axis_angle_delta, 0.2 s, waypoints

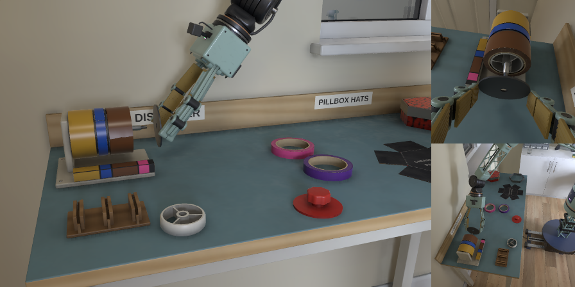R 916 506 87, 0 62 -78, 100 0 0, 94. Camera 52 663 350, 90 -28 -34, -30 -95 0

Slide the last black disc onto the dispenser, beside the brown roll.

position: 0.0 0.8 0.0; rotation: 0.42 0.65 0.63 0.2; gripper: 8.5
